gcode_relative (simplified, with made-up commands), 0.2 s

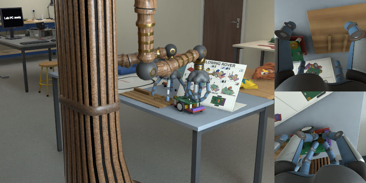R 532 -189 859, 0 0 -100, -89 -46 0, 25, tips 0 -22 178, 23 -1 177, 0 23 177, -21 0 178. L 509 27 845, 0 0 -100, -62 78 0, 195, tips 0 110 178, 110 0 178, 0 -110 179, -110 0 178. Base. Camera -1030 -1512 1467, 61 74 -27, 77 -64 -1

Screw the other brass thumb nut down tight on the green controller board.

T1 G91 G1 X-0.7 Y-0.4 Z0.2
T2 G91 G1 X0.0 Y0.0 Z0.0 A0.0 B0.0 C0.0 S195.2
